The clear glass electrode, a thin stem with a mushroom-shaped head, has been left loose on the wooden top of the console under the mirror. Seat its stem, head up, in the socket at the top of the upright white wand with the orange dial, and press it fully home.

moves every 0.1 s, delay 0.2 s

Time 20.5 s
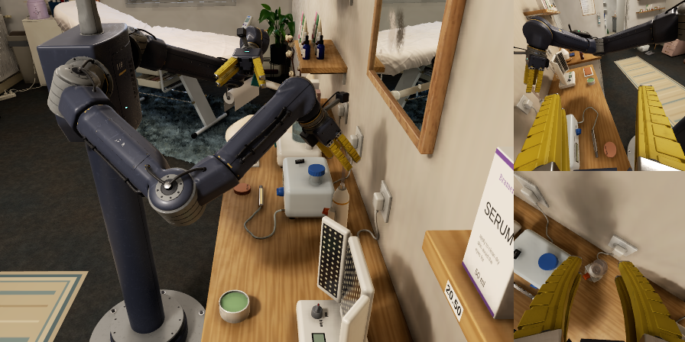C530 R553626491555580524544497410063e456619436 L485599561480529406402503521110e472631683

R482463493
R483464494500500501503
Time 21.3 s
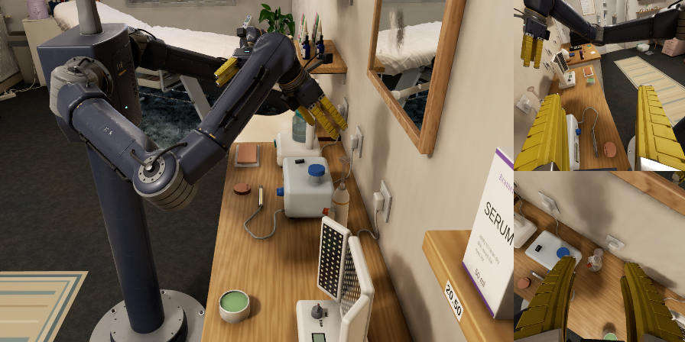C530 R541601486555580524544496410076e453604428 L485599561480529406402503521110e472631683

R500500500
hold
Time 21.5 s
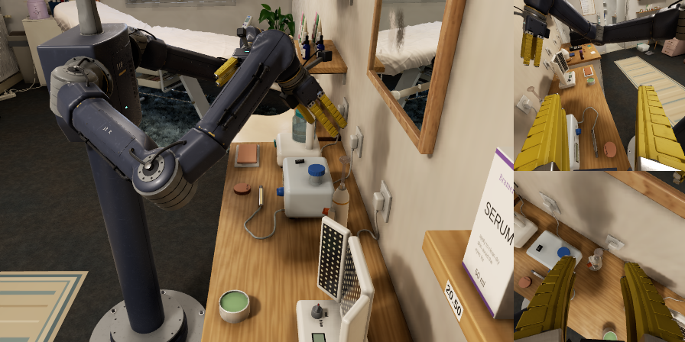C530 R541601486555580524544497410076e453603428 L485599561480529406402503521110e472631683

hold
hold
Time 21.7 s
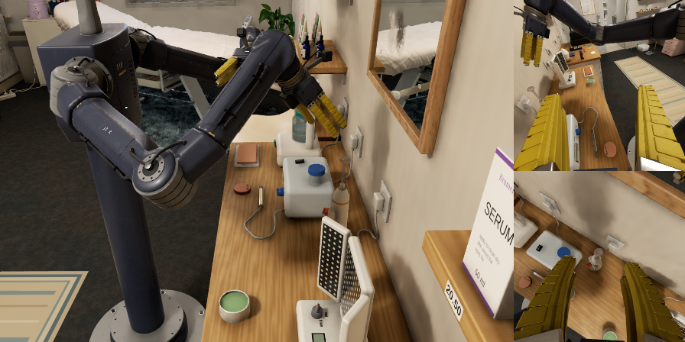C530 R541601486555580524544497410076e453603428 L485599561480529406402503521110e472631683

hold
hold
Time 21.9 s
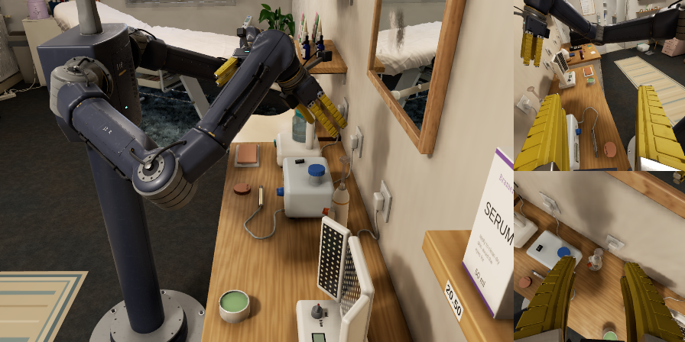C530 R541601486555580524544497410076e453603428 L485599561480529406402503521110e472631683

hold
hold
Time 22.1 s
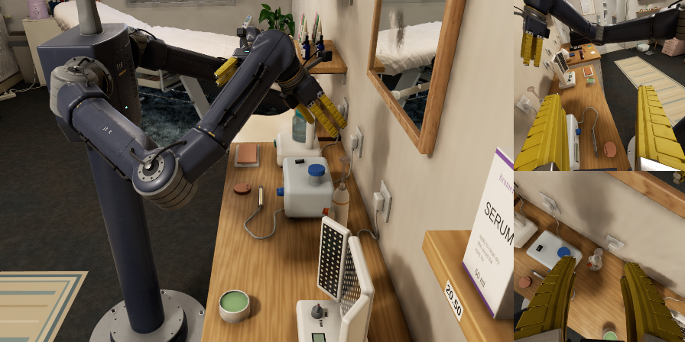C530 R541601486555580524544497410076e453603428 L485599561480529406402503521110e472631683

done
